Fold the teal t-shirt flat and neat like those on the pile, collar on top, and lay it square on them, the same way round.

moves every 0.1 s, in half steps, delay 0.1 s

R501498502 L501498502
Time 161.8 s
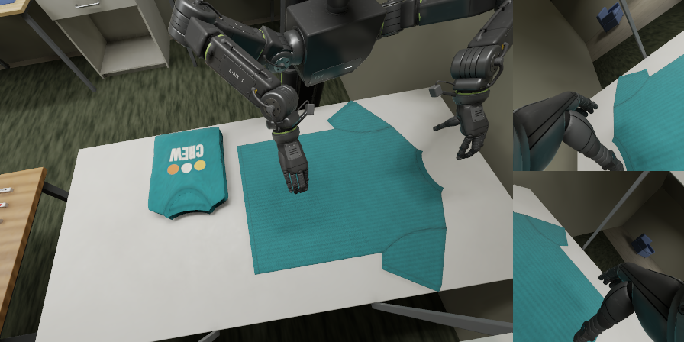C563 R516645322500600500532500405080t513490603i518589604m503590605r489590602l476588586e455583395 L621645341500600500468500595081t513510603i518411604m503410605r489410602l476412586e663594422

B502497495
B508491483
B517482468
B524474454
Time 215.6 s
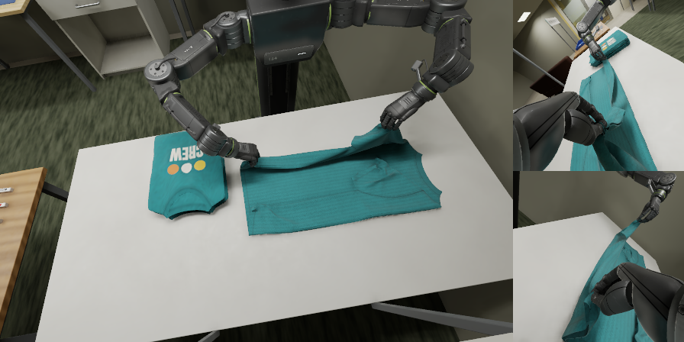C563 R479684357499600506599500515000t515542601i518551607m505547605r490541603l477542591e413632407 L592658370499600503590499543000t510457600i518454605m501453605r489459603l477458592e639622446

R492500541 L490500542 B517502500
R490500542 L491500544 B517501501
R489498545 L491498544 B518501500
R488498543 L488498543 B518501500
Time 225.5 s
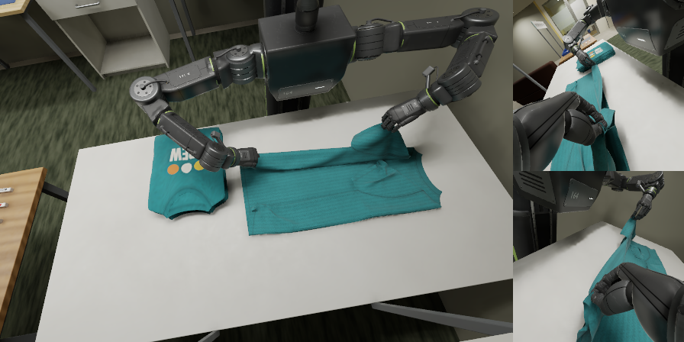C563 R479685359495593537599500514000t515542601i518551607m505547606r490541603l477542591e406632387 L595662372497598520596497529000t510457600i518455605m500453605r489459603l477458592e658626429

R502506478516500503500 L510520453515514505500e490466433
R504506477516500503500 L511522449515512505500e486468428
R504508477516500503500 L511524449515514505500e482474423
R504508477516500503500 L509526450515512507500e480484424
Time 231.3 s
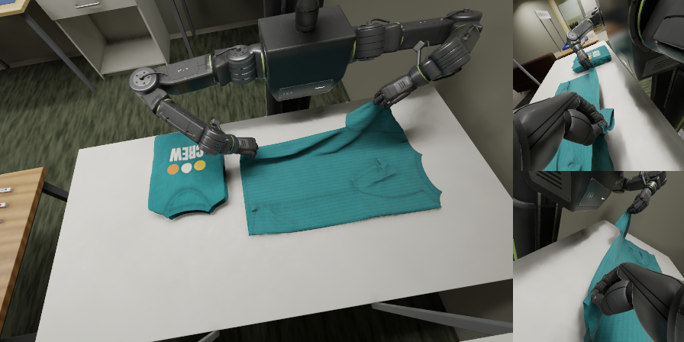C563 R478684367496597525599500514000t515542601i518551607m505547606r490541603l477542591e402633399 L592656392496595530592492538000t510457600i518455605m506451607r489460602l477458592e658633443

hold
R498500501
hold
hold
hold
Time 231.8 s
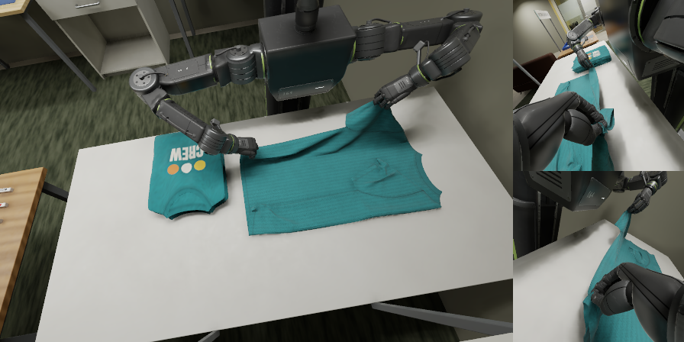C563 R478684367496597524599500514000t515542601i518551607m505547606r490541603l477542591e402633399 L592656392496595531592492538000t510457600i518455605m506451607r489460602l477458592e658633443

hold
R500496496503500501500 L503500486498502501500
R501494487506500500500 L507500472499504503500
R503494480507500502500 L507500461499506503500
R503496480509500501500 L508500459499508503500
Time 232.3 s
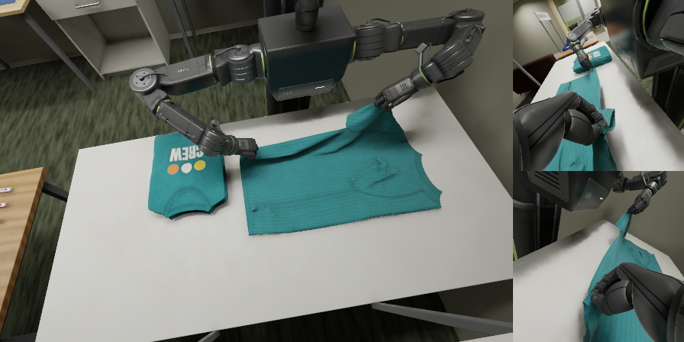C563 R478684366496596526599500514000t515542601i518551607m505547606r490541603l477542591e403633398 L592656389495595530593493537000t510457600i518455605m506451607r489460602l477458592e658632441

R503496480507500502500 L508502459496508501500
R501496480507500502500 L509502460496508501500
R501496480507500502500 L507502461496508501500
R501498480509500501500 L507502461496506501500
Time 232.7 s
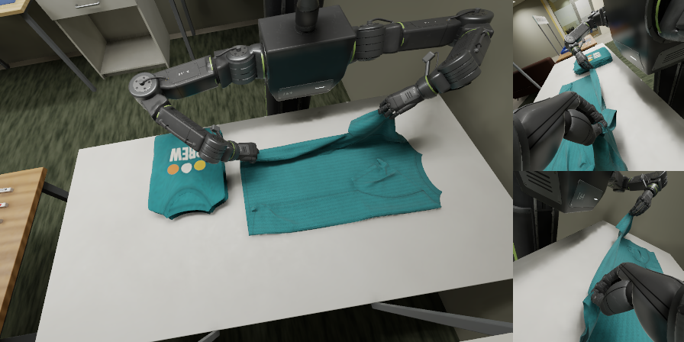C563 R478683362495595531599501514000t515542601i518551607m505547606r490541603l477542591e404632392 L594656381495595529595495532000t510457600i518455605m506451607r489460602l477458592e659629434

R503500480509500501500 L508504459496506501500
R503500480507500502500 L508504459496506501500
R502500478507500502500 L508506459499508503500
R502500478509500501500 L508508459503508503500
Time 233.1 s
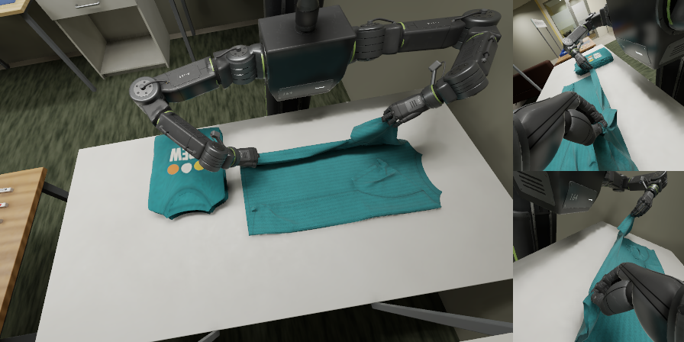C563 R479683358494593536599501514000t515542601i518551607m505547606r490541603l477542591e406632387 L595657373495596528596496528000t510457600i518455605m506451607r489460602l477458592e658626428

R502504478511500502500 L507514457506508504500
R502506478511500502500 L509518456508508504500
R502508478511500502500 L509522456508508504500
R502508478509500501500e517494466 L507524457508510504500
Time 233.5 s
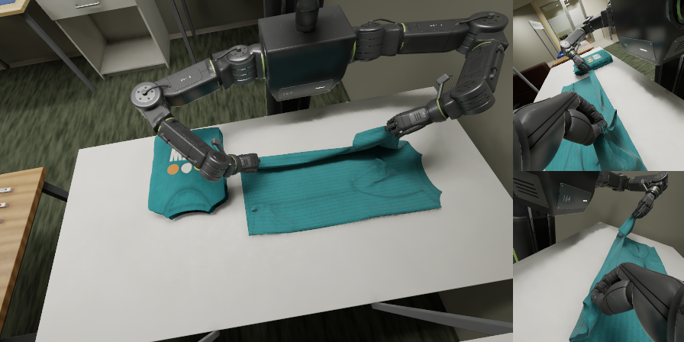C563 R479684354493590542599501515000t515542601i518551607m505547606r490541603l477542591e408632382 L597660365495594533597498523000t509457600i518455605m506451607r489460602l477458592e657623420

R502508478509500501500 L508528459508510504500
R502510478510500503500 L508530459506508504500
R500512478511500502500 L507530461506508504500
R501512480510500503500 L506530464506508504500
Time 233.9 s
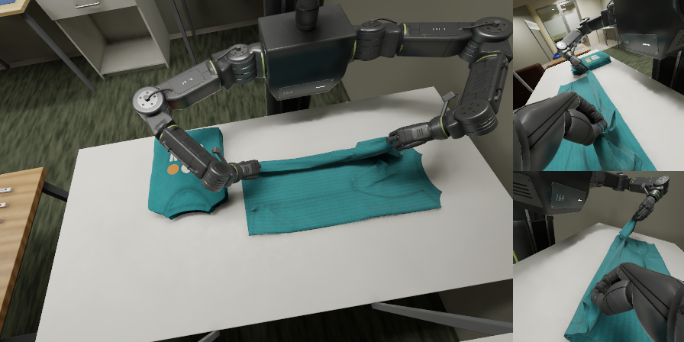C563 R480686350492587548599501515000t515542601i518551607m505547606r490541603l477542591e411631376 L598665358494592538598499517000t509457600i518455605m506451607r489460602l477458592e655622411

R500512483509500501500 L507530467506506504500
R501510485507500502500 L506530470505506502500
R501510487504500500500 L505530473503504503500
R501512487504500500500 L505532473503504501500e483502461
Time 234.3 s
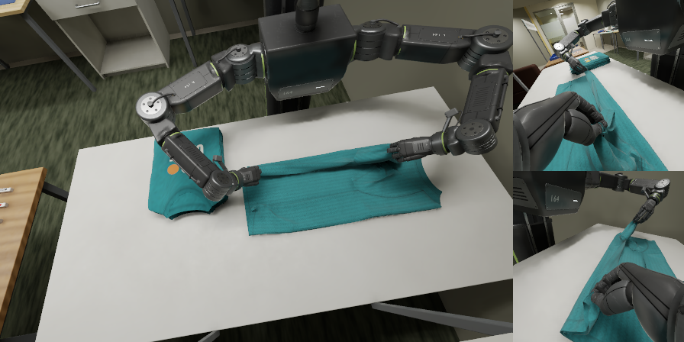C563 R480688346492584553599501515000t515542601i518551607m505547606r490541603l477542591e414632372 L599670351493591542599501513000t509457600i518456605m506450607r489460602l477458592e653623403

R501514487504500500500 L505534473503504501500e482498462
R501514487504500500500e518504480 L505534473503504501500e479496461
R500514487505500502500e518500480 L504534475503504503500e480500463
R500514489505500502500 L504536477503504503500e480502463
